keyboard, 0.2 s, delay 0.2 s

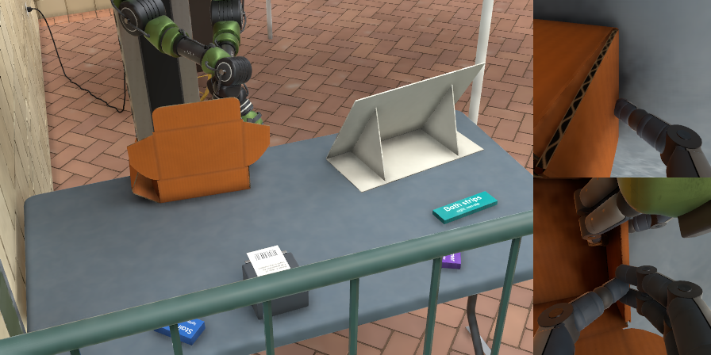R -129 1035 1654, 28 96 8, 92 -29 25, 0, tips 0 -3 143, 12 3 145, -12 2 145. L -117 1117 1697, -9 89 -44, 98 17 14, 3, tips 0 0 143, 12 -21 145, -12 -20 145. Base. Camera 1876, -3 57 82, 100 5 0

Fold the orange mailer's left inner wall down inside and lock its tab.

R> f3 index 0 1 0 middle 0 1 0 L> x3
